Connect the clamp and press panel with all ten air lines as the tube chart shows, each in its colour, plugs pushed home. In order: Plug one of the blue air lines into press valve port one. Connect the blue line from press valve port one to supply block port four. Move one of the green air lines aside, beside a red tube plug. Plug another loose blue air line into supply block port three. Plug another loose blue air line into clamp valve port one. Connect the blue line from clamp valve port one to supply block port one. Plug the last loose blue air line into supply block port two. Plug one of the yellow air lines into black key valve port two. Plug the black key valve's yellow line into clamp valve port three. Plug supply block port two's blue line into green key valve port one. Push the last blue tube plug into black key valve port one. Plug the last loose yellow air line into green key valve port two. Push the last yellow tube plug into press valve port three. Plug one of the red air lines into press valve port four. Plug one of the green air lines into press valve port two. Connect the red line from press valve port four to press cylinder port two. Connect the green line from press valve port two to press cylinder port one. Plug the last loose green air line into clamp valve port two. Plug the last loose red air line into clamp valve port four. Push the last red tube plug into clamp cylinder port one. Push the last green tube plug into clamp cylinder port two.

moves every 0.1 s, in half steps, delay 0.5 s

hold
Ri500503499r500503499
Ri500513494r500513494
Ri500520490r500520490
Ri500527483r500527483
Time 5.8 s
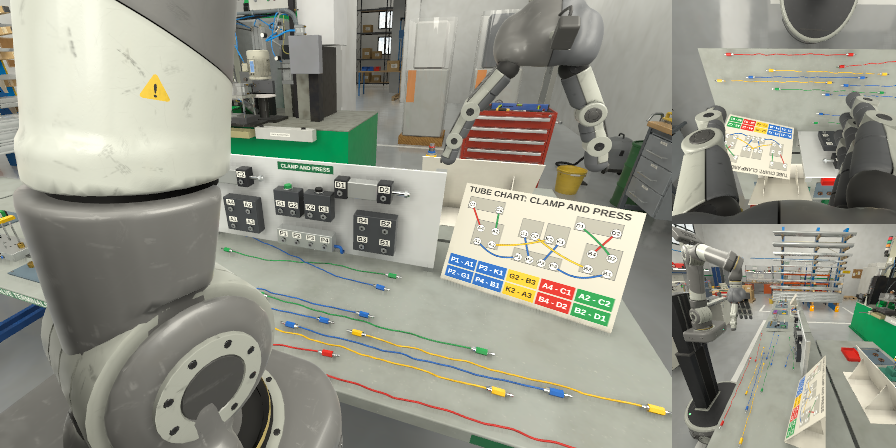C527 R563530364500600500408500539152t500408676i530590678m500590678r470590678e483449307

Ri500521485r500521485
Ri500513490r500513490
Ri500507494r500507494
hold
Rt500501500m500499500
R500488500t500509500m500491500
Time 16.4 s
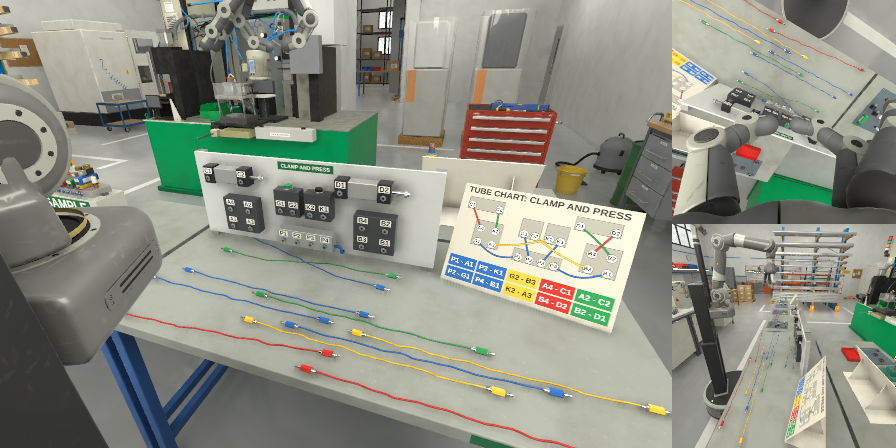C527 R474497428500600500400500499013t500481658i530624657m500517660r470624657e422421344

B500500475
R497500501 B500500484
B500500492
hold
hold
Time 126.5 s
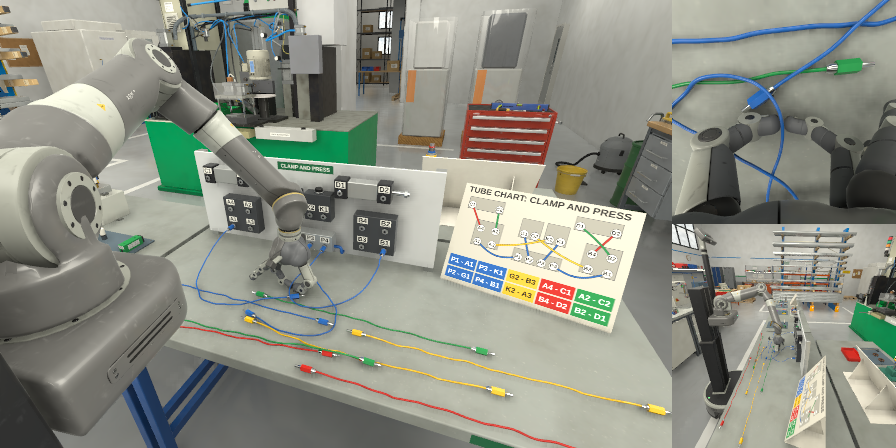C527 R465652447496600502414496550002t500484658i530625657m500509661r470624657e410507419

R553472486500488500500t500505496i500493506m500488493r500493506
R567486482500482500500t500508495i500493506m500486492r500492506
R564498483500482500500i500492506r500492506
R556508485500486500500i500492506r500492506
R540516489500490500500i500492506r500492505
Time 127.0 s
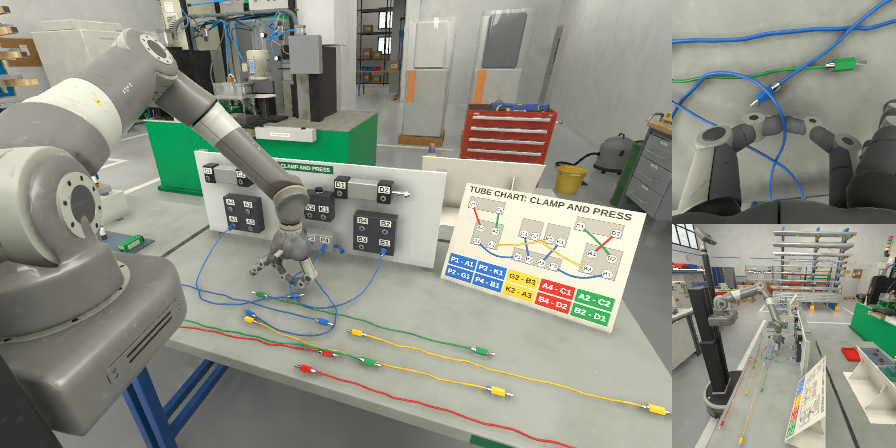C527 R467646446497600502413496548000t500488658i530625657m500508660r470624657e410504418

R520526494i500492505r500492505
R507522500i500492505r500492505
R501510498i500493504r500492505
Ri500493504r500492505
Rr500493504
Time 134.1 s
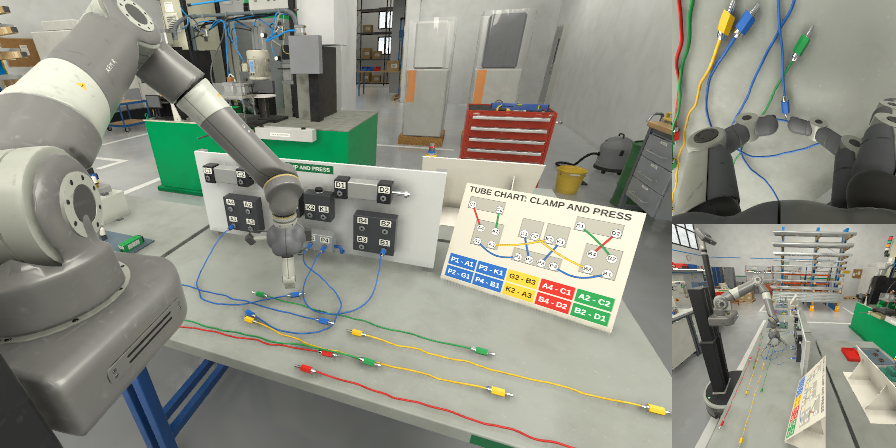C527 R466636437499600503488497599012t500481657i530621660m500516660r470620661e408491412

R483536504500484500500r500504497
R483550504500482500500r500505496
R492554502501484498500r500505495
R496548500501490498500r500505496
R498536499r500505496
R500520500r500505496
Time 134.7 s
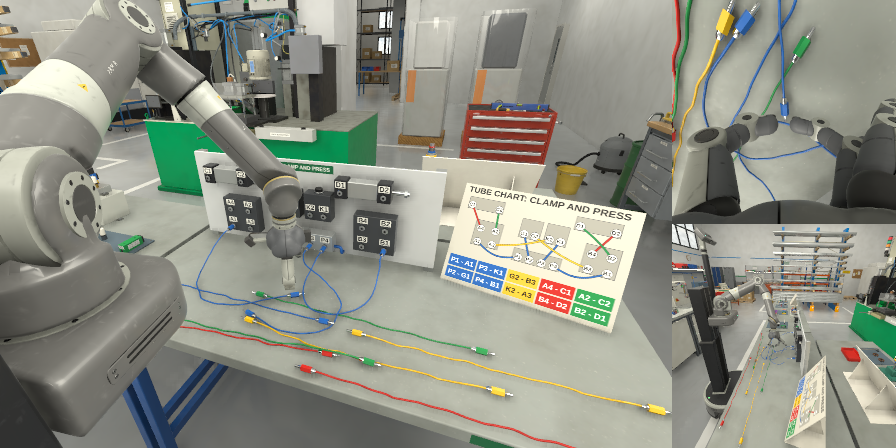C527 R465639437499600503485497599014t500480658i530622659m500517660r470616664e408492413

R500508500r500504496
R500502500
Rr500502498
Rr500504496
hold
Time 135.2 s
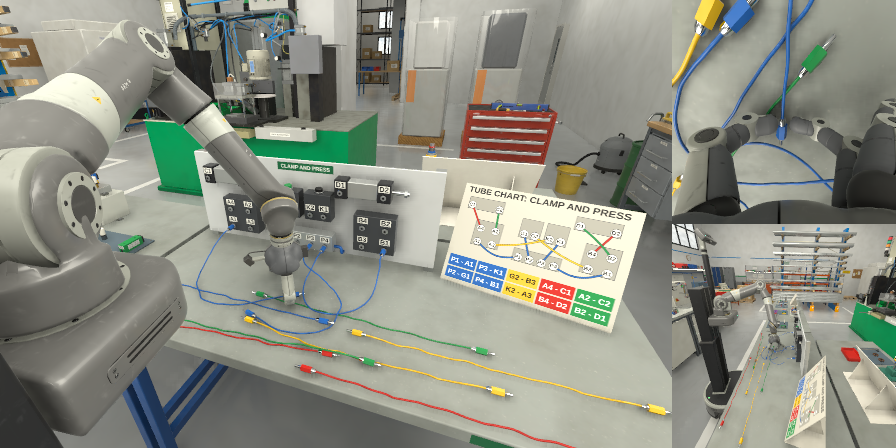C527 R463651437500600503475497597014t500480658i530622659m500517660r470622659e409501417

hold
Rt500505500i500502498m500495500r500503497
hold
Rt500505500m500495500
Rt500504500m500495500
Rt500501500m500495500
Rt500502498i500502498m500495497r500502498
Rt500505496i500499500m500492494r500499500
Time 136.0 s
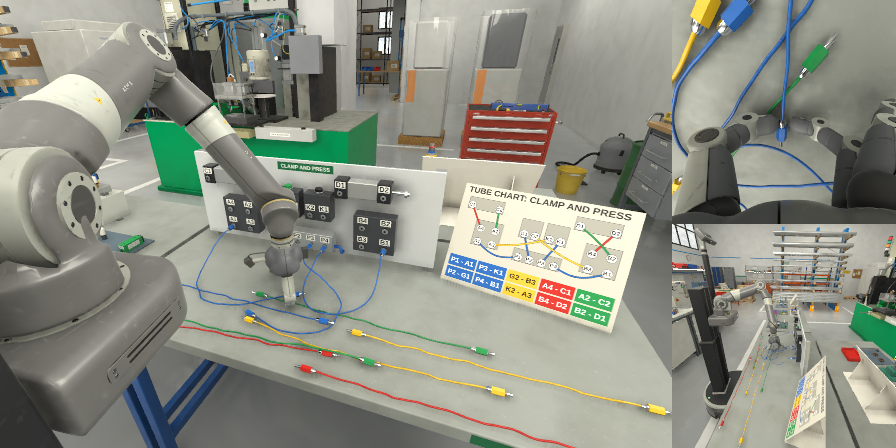C527 R463652437500600504475496597012t500481658i530622659m500516660r470622660e410501417

Rt500504496i500498501m500494495r500498501
R500498500t500506497i500499501m500491495r500499501
R500490500i500501499m500490495r500501499
R500478500t500507497i500501499m500489495
R500462500m500489494r500500499
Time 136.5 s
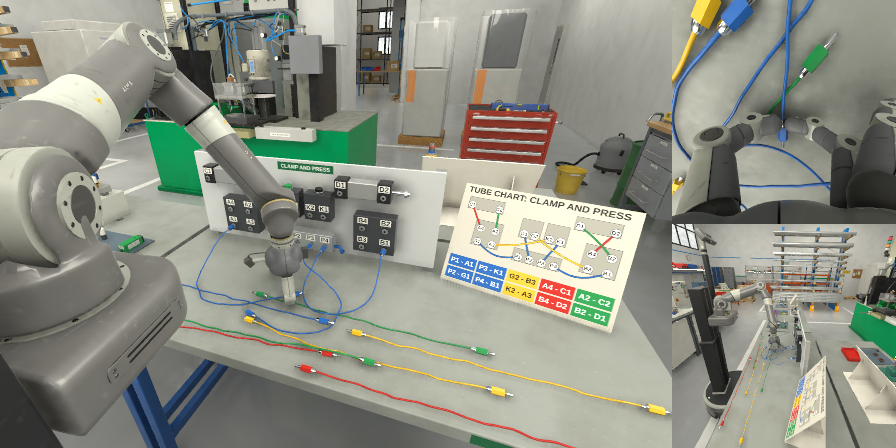C527 R463652437499600504475496597002t500485659i530621660m500511661r470621660e410501417

R500456500t500508496i500496502m500488493r500496503
R501472498i500495503m500487492r500493505
Rt500509495i500494504m500486492r500492505
Ri500493504m500485491r500495503
Ri500494504r500496502
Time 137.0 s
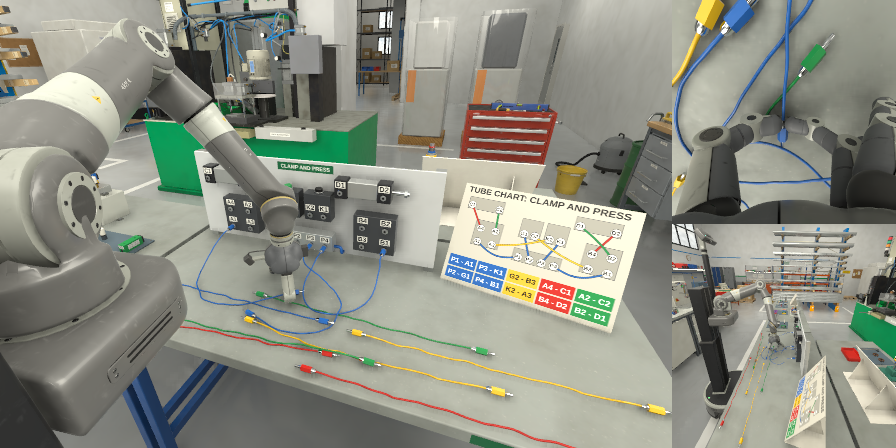C527 R463650437499600504475496597002t500486658i530617664m500511660r470616664e409500416

Rt500510494i500495503m500484490r500496502
hold
Ri500497502m500482489r500497502
Rt500511493i500497502m500482488r500497502
hold
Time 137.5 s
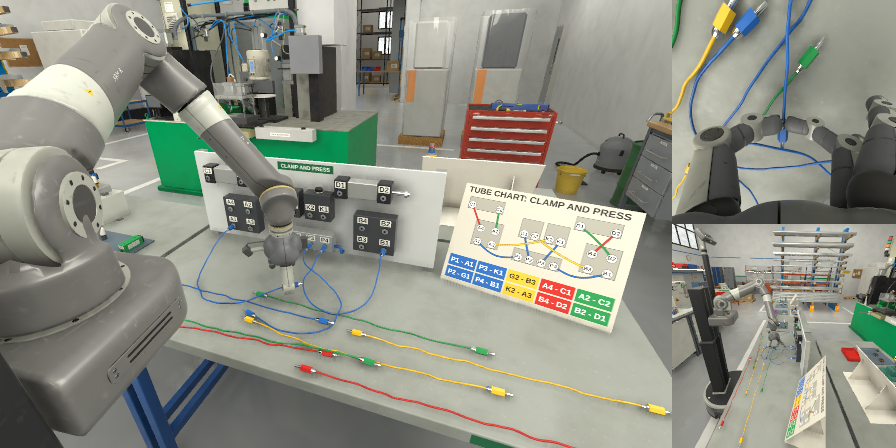C527 R463643437499600504475496597002t500486658i530610668m500511660r470609669e408495414

Rt500512493i500497501m500480487r500497502
R500498500i500497501r500497502
R500480500t500512492i500497501m500479486r500496502
R500458500
R498436503499488502500t500513492i500497502m500478485r500497501
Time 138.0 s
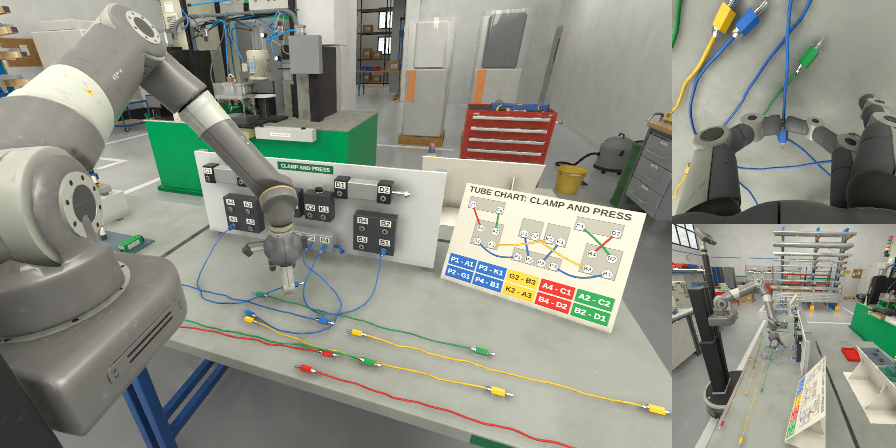C527 R463643437499600503475496597001t500486658i530604672m500511660r470604671e408495414

R496422507497476501500
R489426519498468499500i500497502m500477484r500498501
R480440532498464499500
R473460544498462499500
R469476551498462499500
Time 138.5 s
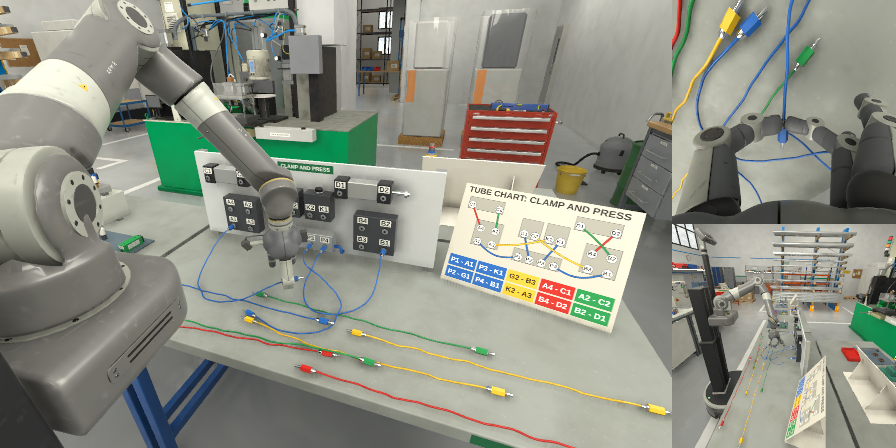C527 R463637437499600504474496596001t500487658i530599674m500511660r470598675e407492413

R468488553498462499500
R468494553498462499500
R468500553500462500500i500499500r500499500
R469504554500464500500
R472510558498464499500
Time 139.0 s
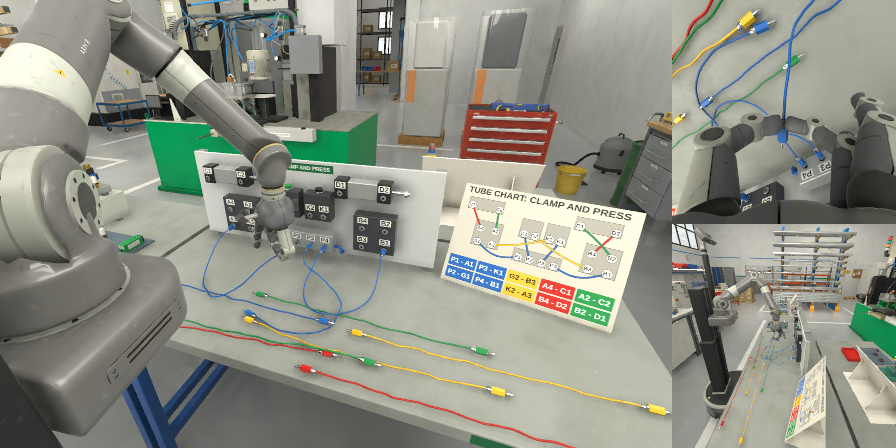C527 R458621445499600502444498583001t500487658i530596676m500511660r470596676e401482406

R473518563500464500500
R478536562500466500500
R489554559501468498500
R500560549501480498500
R506558536502492501500
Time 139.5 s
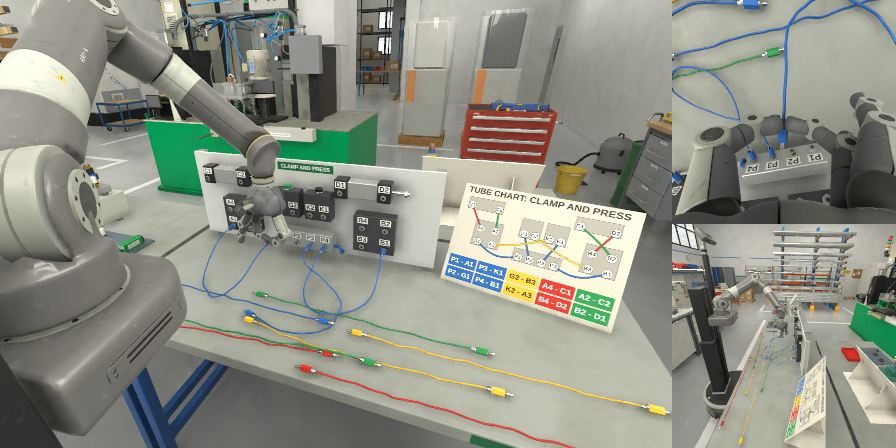C527 R449620460499600500418499558001t500487658i530594676m500511660r470595676e397486407

R510546525
R508532517
R504518509
hold
R500500500
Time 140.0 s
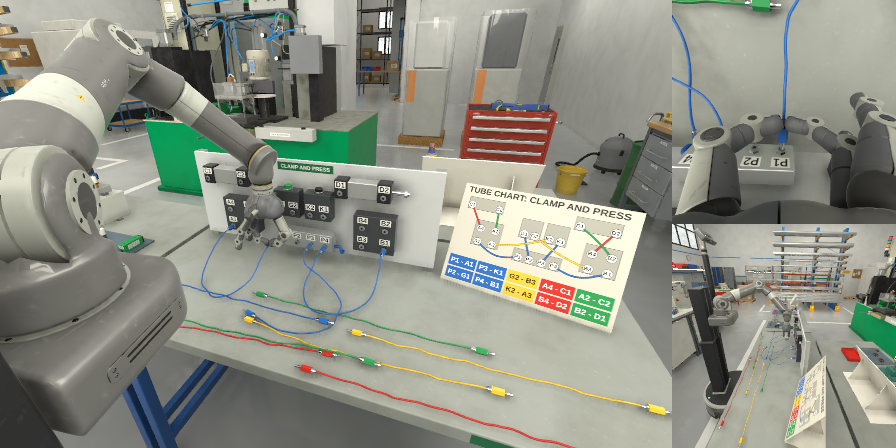C527 R446633476500600499406501534001t500487658i530594676m500511660r470595676e398500415

hold
R500500500
hold
hold
hold
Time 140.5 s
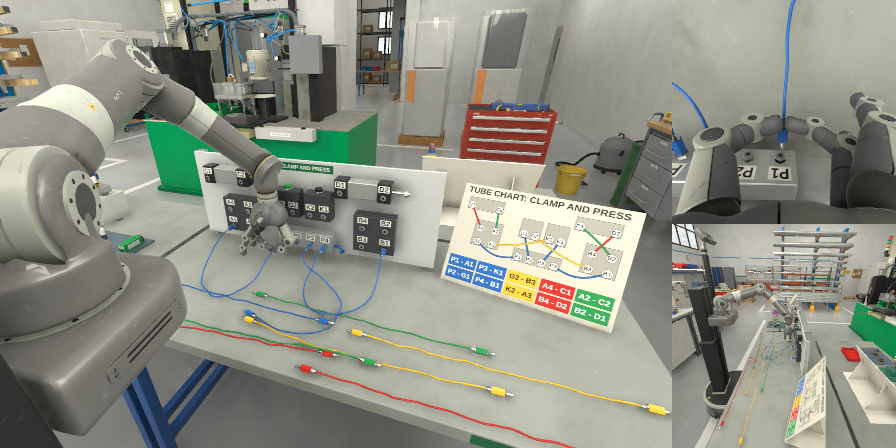C527 R447639479500600500406500534001t500487658i530594676m500511660r470595676e401508418

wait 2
R506498509501498498500
R511498516
R509500515
R504502509
R501504506
R501504506
R503502507
R503498507503498499500
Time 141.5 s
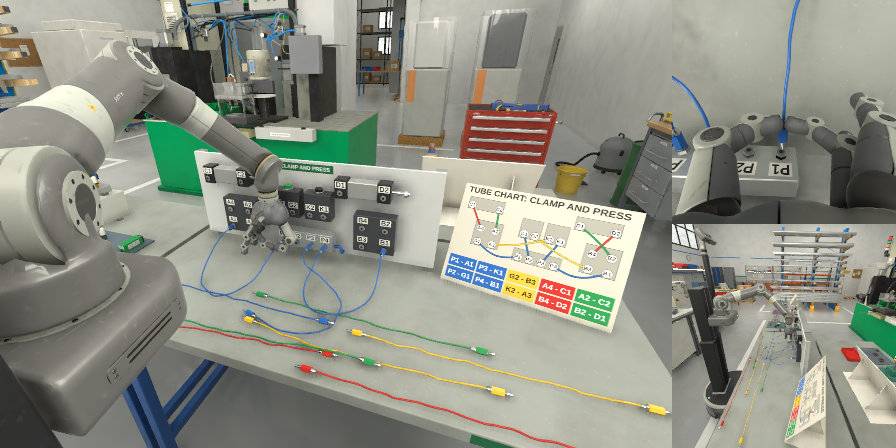C527 R448639481501600500406500533001t500487658i530594676m500511660r470595676e402508418

R502494508509496496500
R499490509515494495500
R500490507511496497500
hold
hold
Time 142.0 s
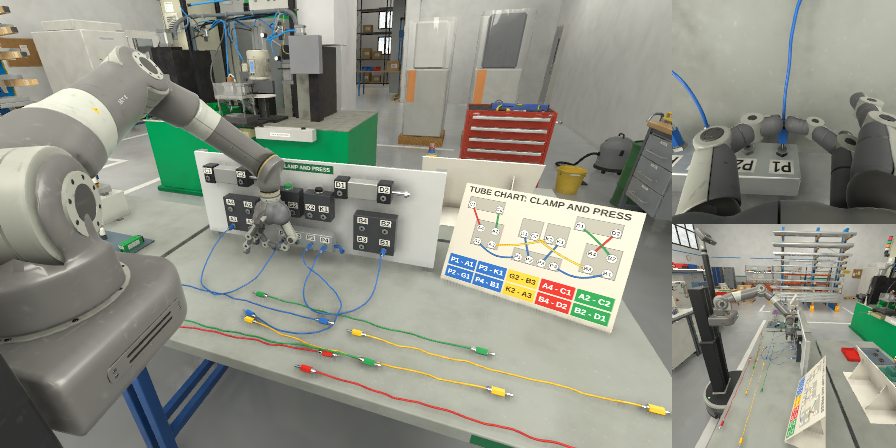C527 R449640483501600500406500533001t500487658i530594676m500511660r470595676e403510419

hold
hold
hold
Rm500477483
hold
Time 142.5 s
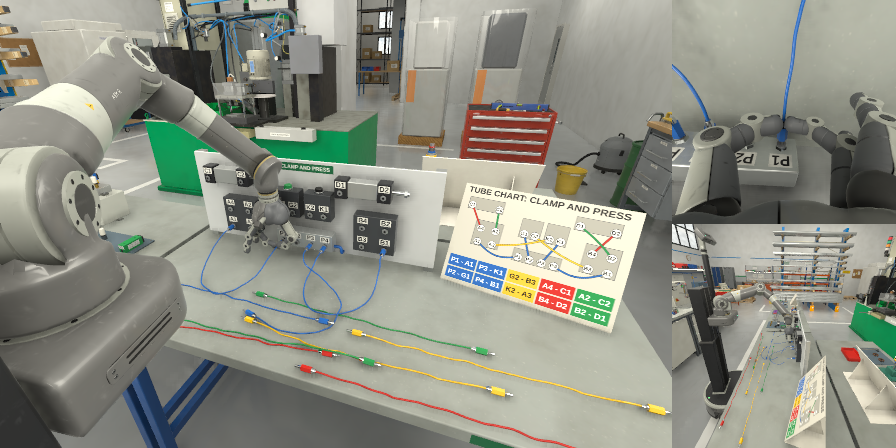C527 R449639484503600508405500530001t500486658i530594676m500511661r470595676e401507418

R500496507503498499500
R501496510
R501496514506498499500
R503496518508498498500
R505496515508496498500
R505494519
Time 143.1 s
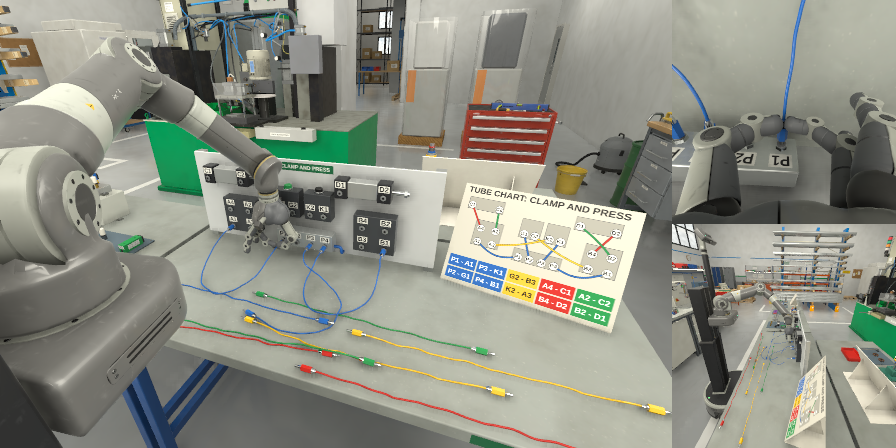C527 R449639484503600508405500530001t500486658i530594676m500511660r470595676e401507418

R504492524
R506490529t500514491m500478485
R506488532504500498500
R503494525
R503494525
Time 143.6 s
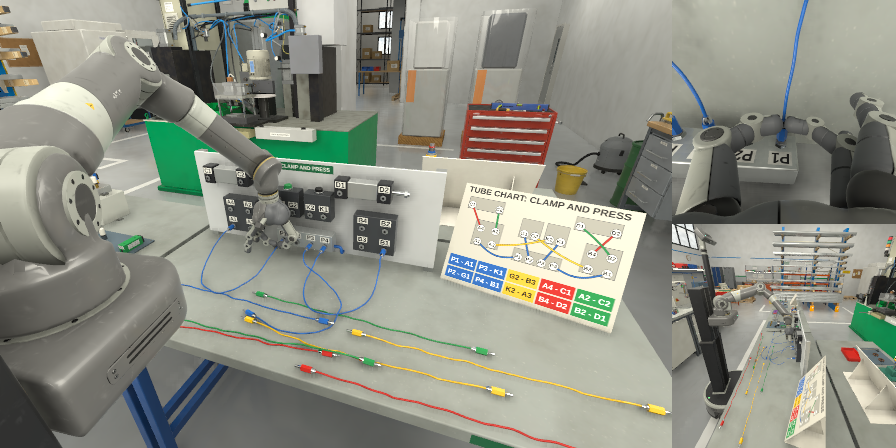C527 R450639485503599512404500528001t500486658i530594676m500511660r470595676e401506417

hold
R505494522
R503494514
R499494506
R497496501
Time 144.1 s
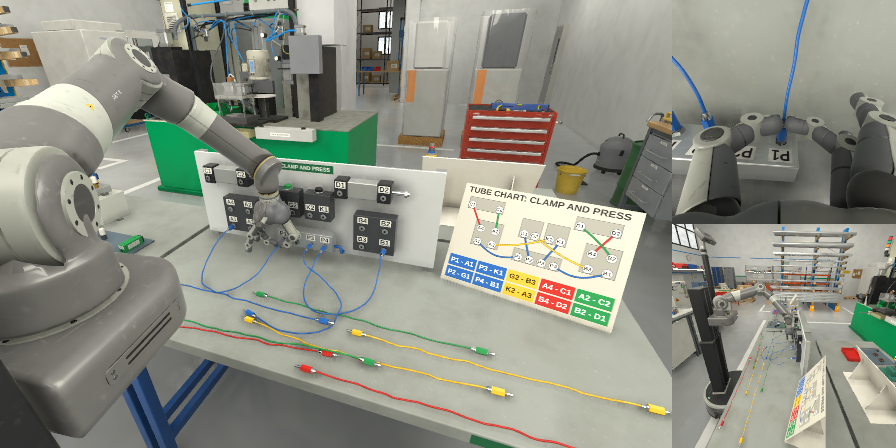C527 R450639486504599512404501528001t500486659i530594676m500511661r470595676e401507418

R497496498
hold
hold
Rt500513491m500480486
R498496499t500506497m500490495
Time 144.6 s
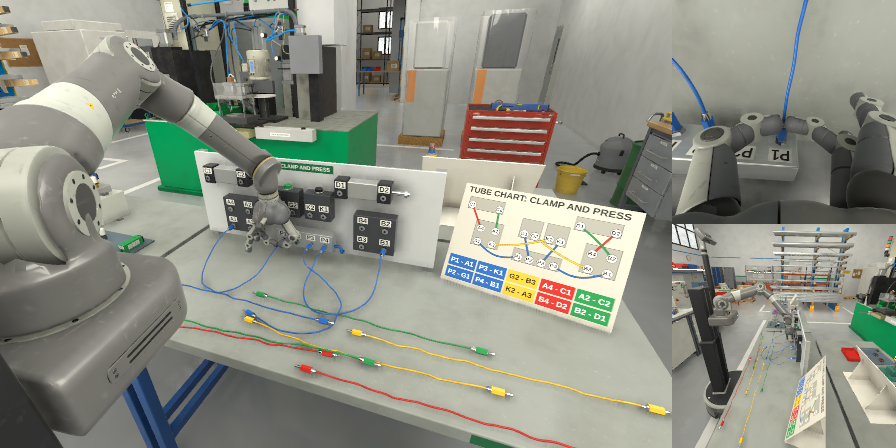C527 R450639486504599513404501528001t500486659i530594676m500511661r470595676e401506417

R498482496t500499500m500500501
R494468487t500498500m500502500
R489460468t500497499m500503499
R489464446500506500500t500494499i500513494m500507499r500512494
R503472427497524501500i500517491r500517491
R520480414496544502500t500497500i500520487r500517490
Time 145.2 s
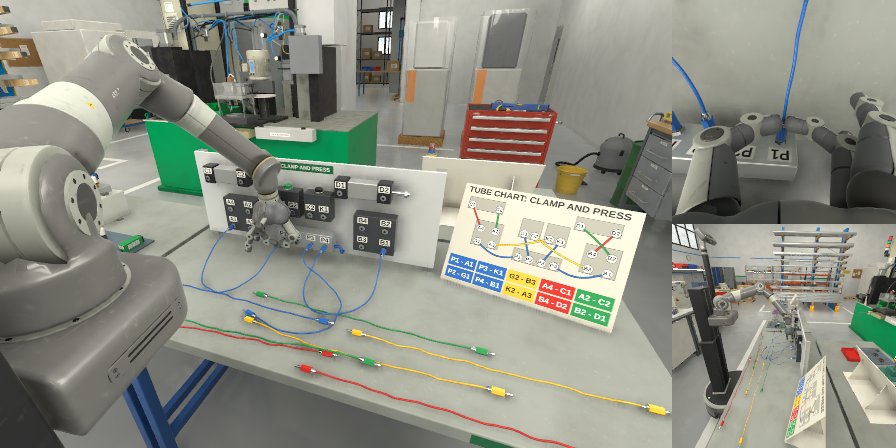C527 R450638486504599513404501528002t500486659i530594676m500511661r470595676e401506417

R533490415495556504500t500499500i500517488m500501500r500515489
R541496422495562504500i500513490r500513491
R543500430494564506500r500509493
R542502435497564505500i500502498r500506496
R541504436497562505500i500504496
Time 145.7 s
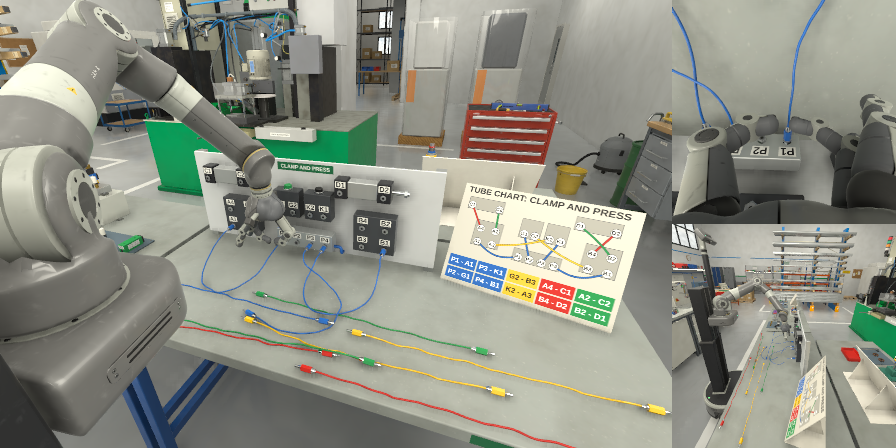C527 R449629472506599512408500540013t500481658i530608670m500517660r470608669e396494412

R543504437497562505500
R544504440499562506500
R545504438499562506500i500503497
R548504433500562504500
R551506428501562506500
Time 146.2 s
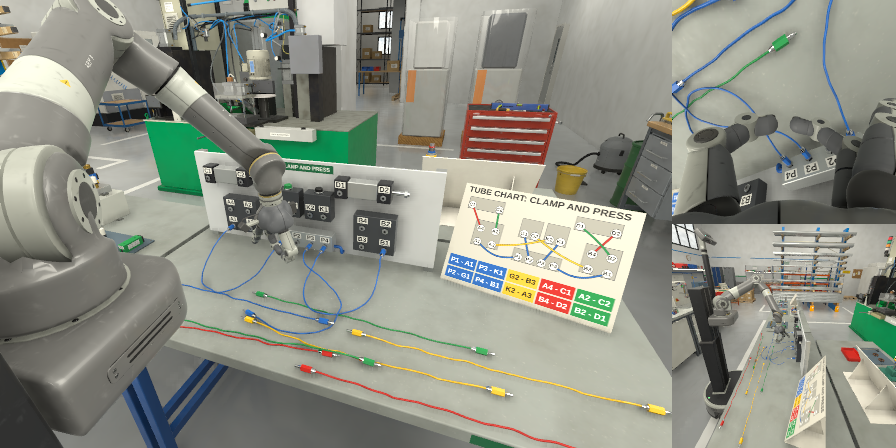C527 R459628453506600507442498581014t500480658i530621660m500518660r470623658e397489410

R551508424501558506500i500503497
R555508421502548504500
R551510428501528503500
R543512437499510502500i500503497
R530522455
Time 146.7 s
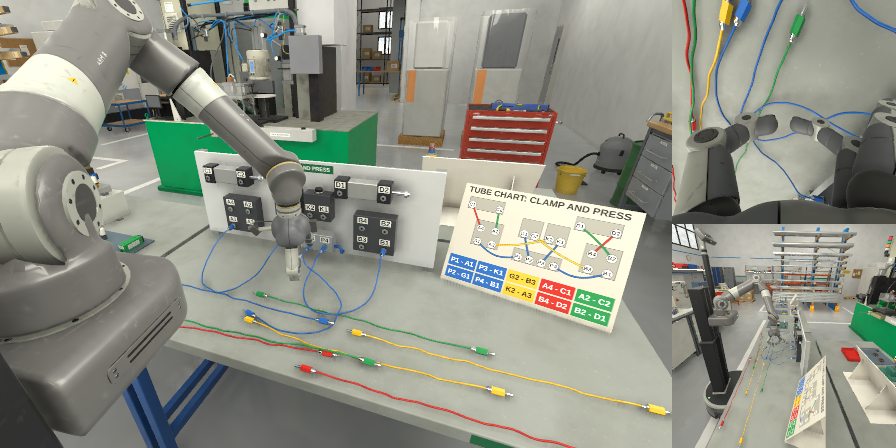C527 R473630434503600503505497600014t500480658i530620661m500518660r470624657e405488411

R518526474i500503497
R507518488i500507494
R502508497
Ri500507493
Ri500503497
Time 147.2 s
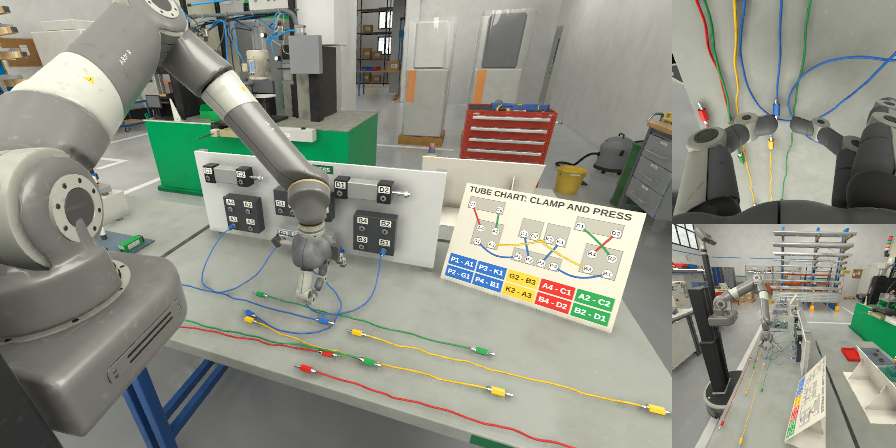C527 R486633414501600503535497594014t500480658i530618662m500518660r470624657e421487411

Ri500502498
Ri500502498
Ri500504496
hold
hold
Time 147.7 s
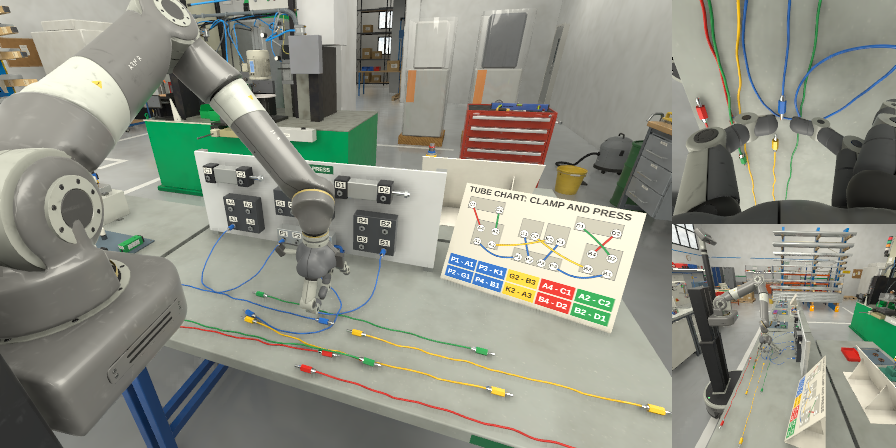C527 R487636412501600503534497594014t500480658i530624658m500518660r470624657e425490412

R492522502
R485544505
R487554506501502498500
R493554503
R497544501
R500530500
R500516500
R500506500
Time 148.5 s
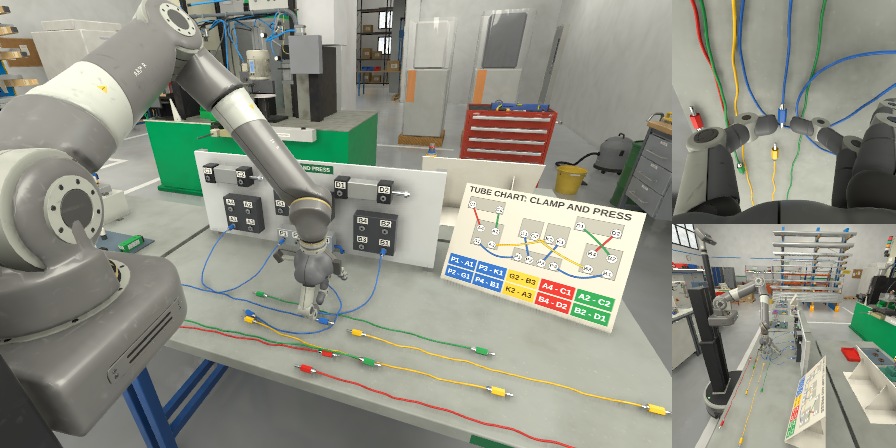C527 R485643413501600503534497594014t500480658i530622660m500518660r470624657e425493414

hold
hold
hold
hold
hold
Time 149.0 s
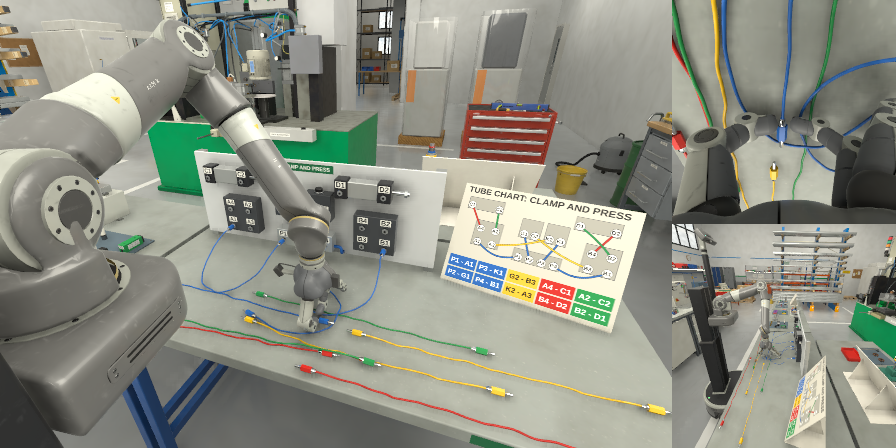C527 R485651413502600503535496594014t500480658i530622660m500517660r470624657e428501417

Rt500505500i500503497m500495500
hold
Rt500505500m500495500
Rt500504500m500495500
Rt500504500m500495500
Rt500502498i500503497m500495497r500499501
Rt500508495i500499500m500486492r500494505
Rt500513491i500496503m500478486r500493506
R494498501t500515491i500494505m500477485r500492506
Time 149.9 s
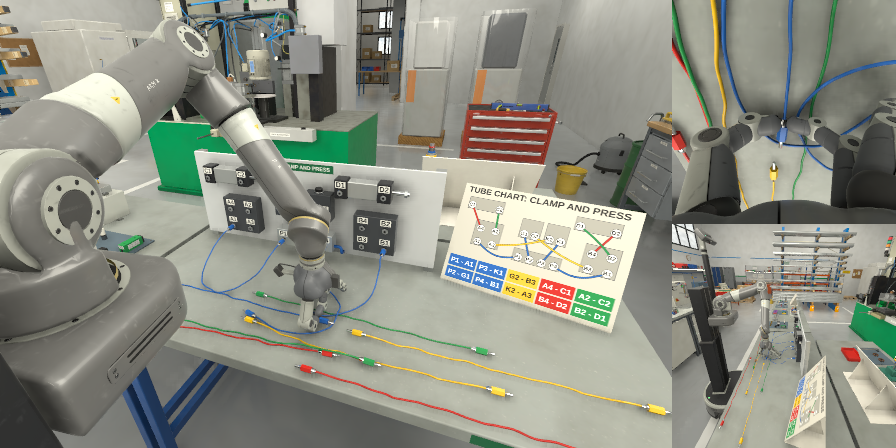C527 R485651413502600503535496594005t500484658i530621660m500513660r470624657e428501417

R483496504i500495504r500492506
R470494510t500515490i500496503r500492506
R459490517t500516490m500477485r500492505
R463478515i500497502r500492505
R481460505r500492505e472468488
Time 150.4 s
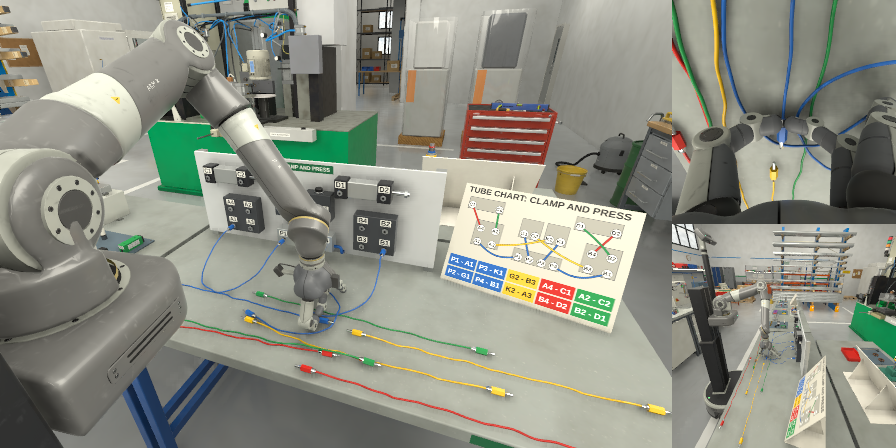C527 R485651413502600503535496594002t500485659i530616664m500511661r470620661e428501417

R497460501t500516489m500476484r500492505e484472488
Ri500499500r500492504e494488494
hold
R500500500i500497502
Ri500494503r500497501
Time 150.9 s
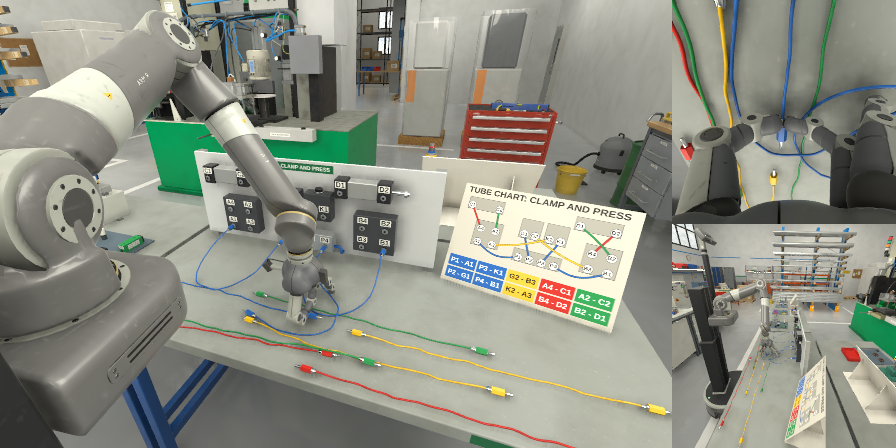C527 R478650416502600504535496594002t500485659i530610669m500511661r470608669e422497416

hold
hold
R500486500i500496502
R499464502i500495502
R489444514500488500500
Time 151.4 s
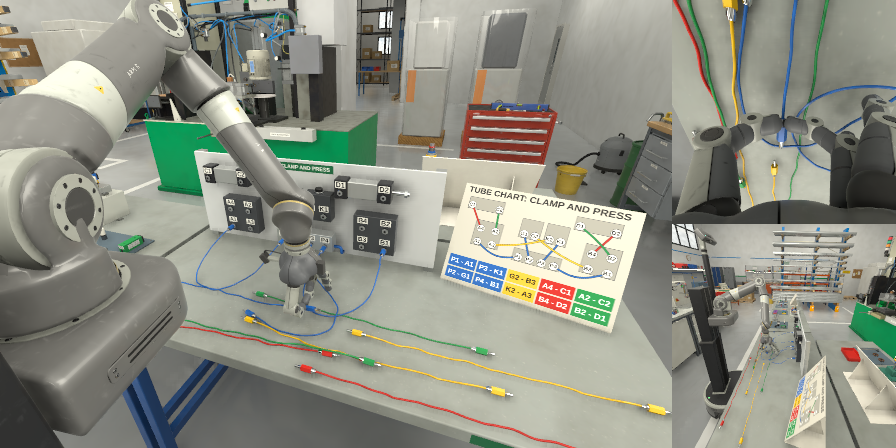C527 R477644416502600503535496594002t500485659i530607671m500511661r470597675e419493414

R478430531499470502500
R467430546497454501500i500498501
R460436553498442499500
R457450558497436501500
R456466560497434501500
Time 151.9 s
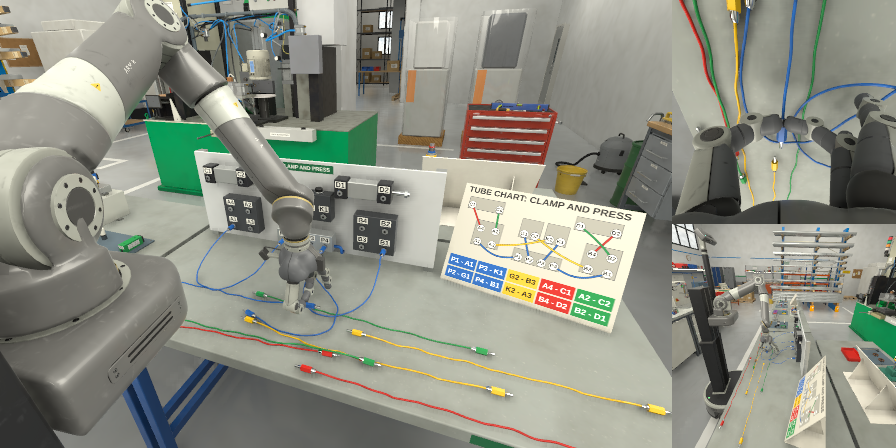C527 R477641416502600503535496594002t500485659i530599674m500511661r470595676e418490412

R456484560498434499500
R455498562498434499500
R456514560498434499500
R459532559498434499500
R469542563500436500500
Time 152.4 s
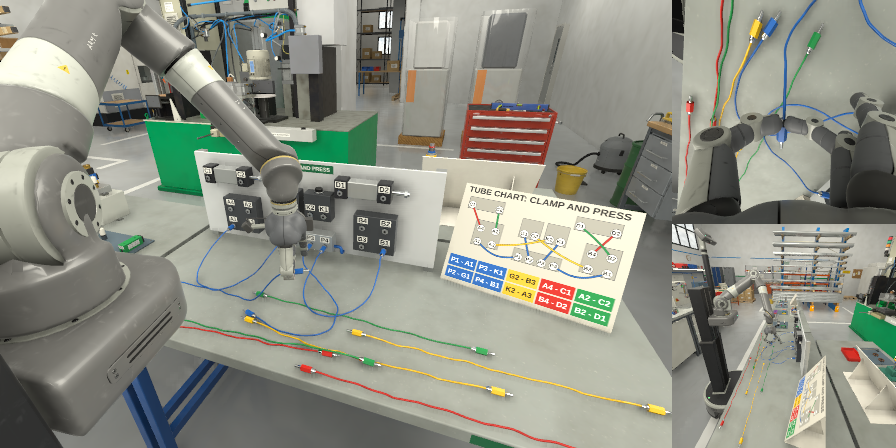C527 R468623427500600503497497600002t500485659i530595676m500511661r470595676e406478405

R482548571500436500500
R501546578500442500500
R515542582500454500500
R521534574503474499500
R521526562503490499500
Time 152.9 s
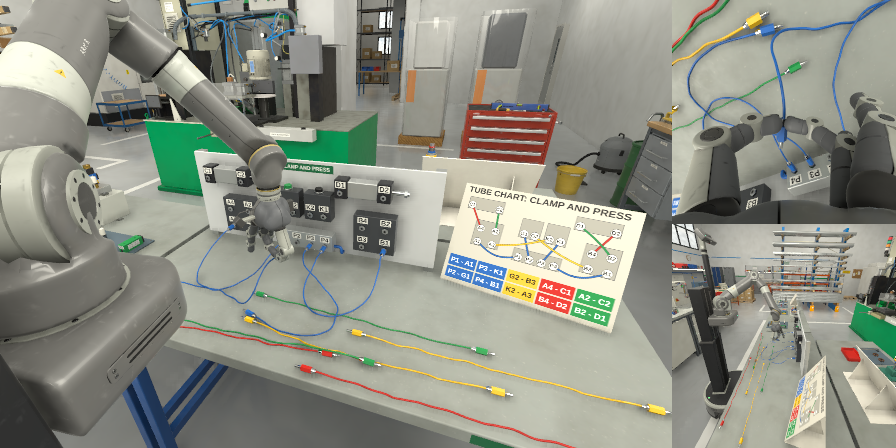C527 R455624445500600501433500574002t500485659i530594676m500511661r470595676e400482406

R517520548
R514514534
R510508522
R504502509
R501500503
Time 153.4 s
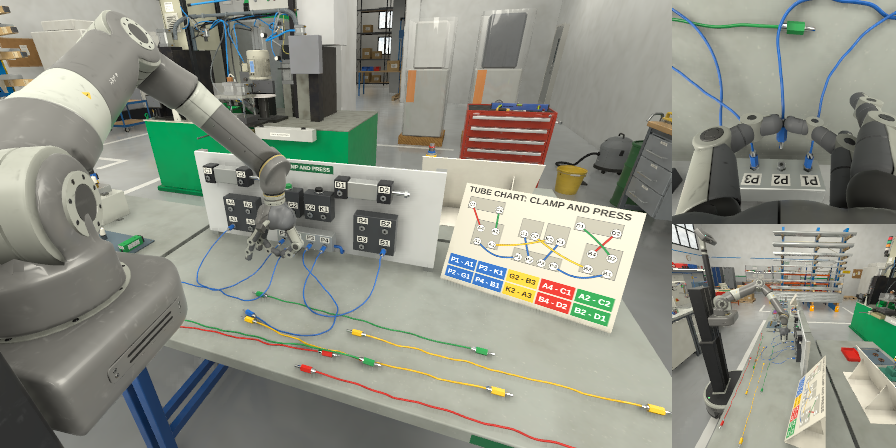C527 R456635466500600499406500535002t500485659i530594676m500511661r470595676e405499415

hold
hold
hold
hold
R504498509
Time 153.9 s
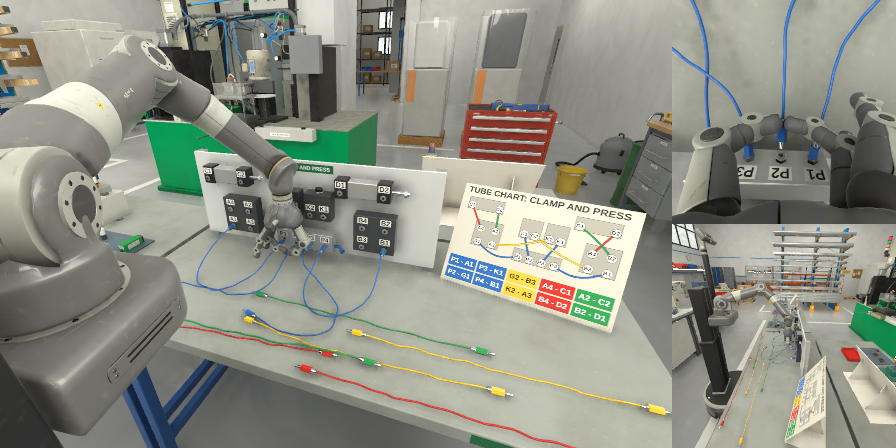C527 R459639475500600500406500534002t500485659i530594676m500511661r470595676e408506418

R507498519
R507500516
R504502509502498501500
R501502506
R501502506
R503502507
R503498507501500498500
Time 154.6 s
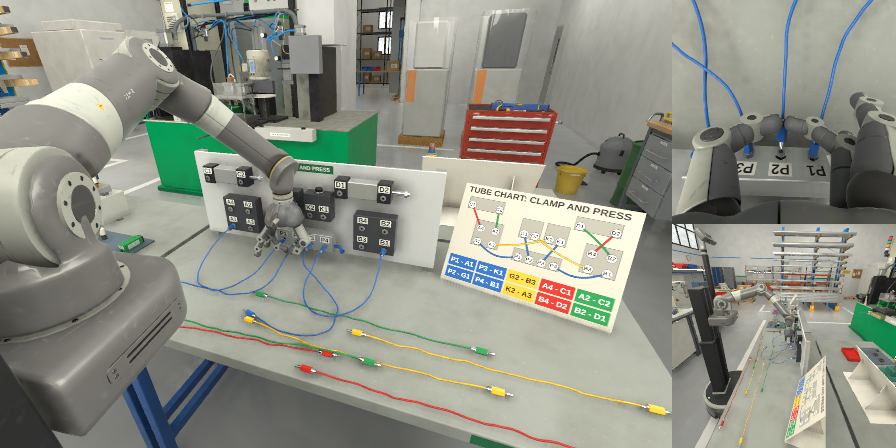C527 R460639477500600500406500534002t500485659i530594676m500511661r470595676e409507419

R502492508509496496500
R499488509515494495500
R500490507511496497500
R500494507506498499500
hold
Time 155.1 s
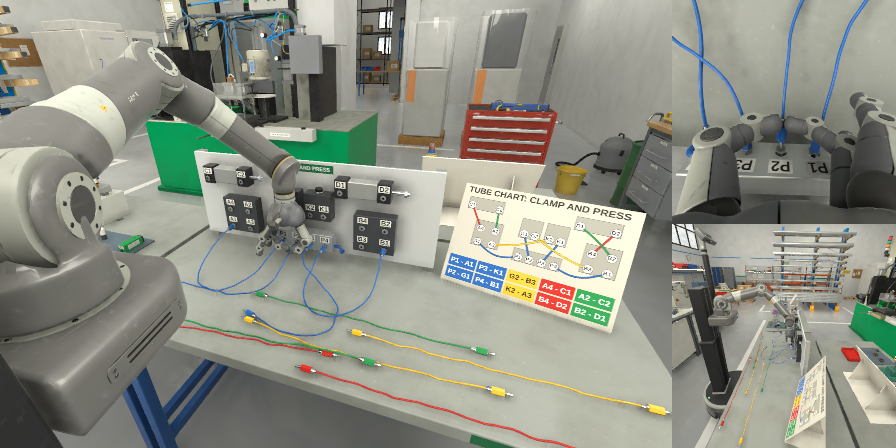C527 R461639479500600501406500533002t500486659i530594676m500511661r470595676e411509419

hold
R500496512503498499500
R501496514504498498500
R501496517507496497500
R501496517508496498500
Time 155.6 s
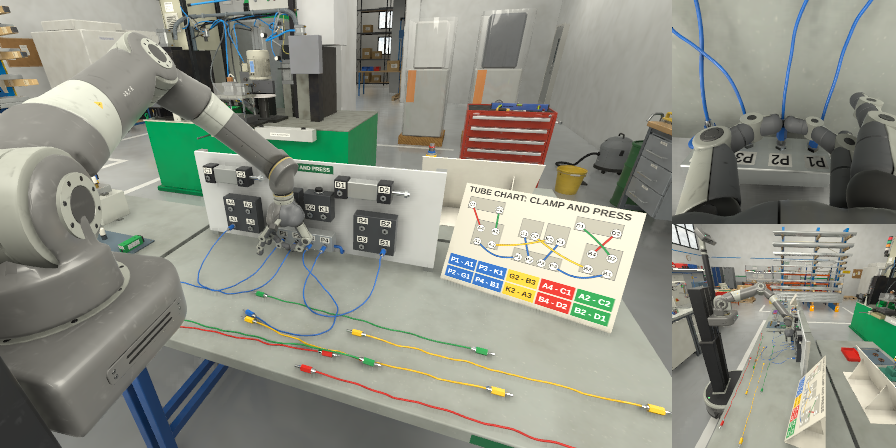C527 R461638479502600508405500530002t500485660i530594676m500510661r470595676e409505418

R502494520
R503492525
R506492529
R505488534
R503490533506498499500
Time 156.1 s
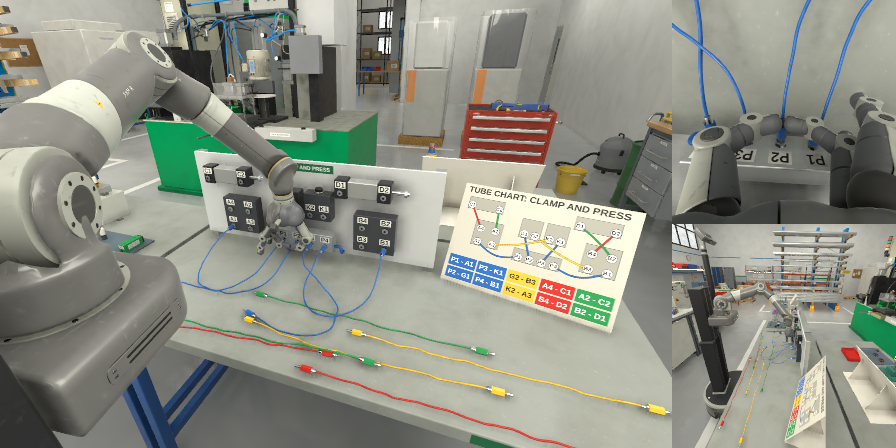C527 R461638480504599510404500529002t500485660i530594676m500510661r470595676e409505418

R500496526
R502496527
R504496524
R501496517
R498496508
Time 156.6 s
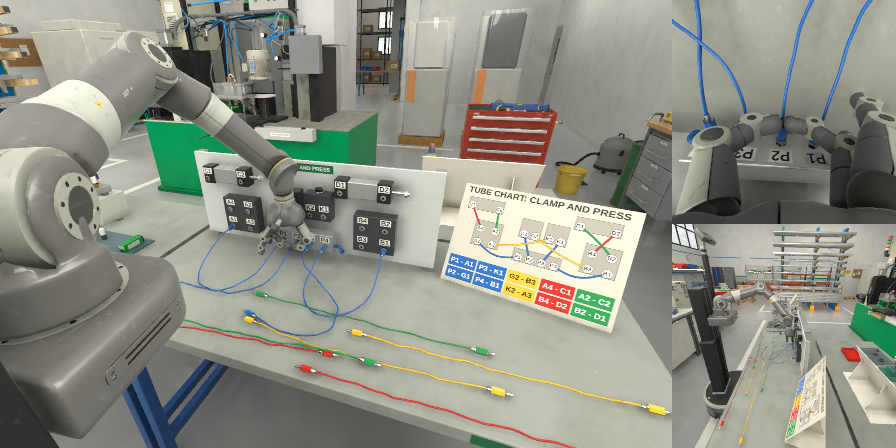C527 R462638481503599511404500529002t500485659i530594676m500510661r470595676e409505418

R496496502
R496498500
R496498500
R496498500
hold
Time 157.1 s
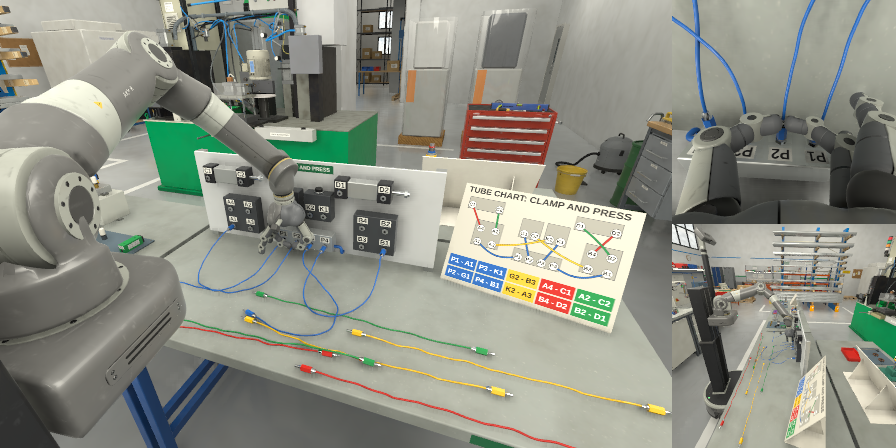C527 R462638482504599513404500529002t500486659i530594676m500511662r470595676e409505418

hold
Rt500508495m500487492
Rt500500499m500499500
Rt500498500m500501500
Rt500497500m500503500
Rt500496500m500505500
Rt500494499i500509496m500508499r500508496
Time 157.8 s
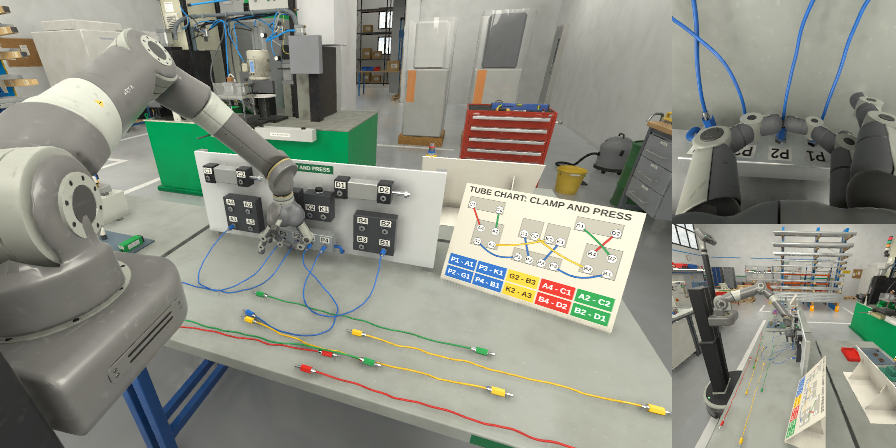C527 R462638482504599514404500528002t500485659i530594676m500510662r470595676e409504418

Rt500497499i500517491m500505499r500517491
Rt500499499i500517490r500517490
Ri500515490r500516489
Ri500514490r500514490
R499492497t500501500i500511491
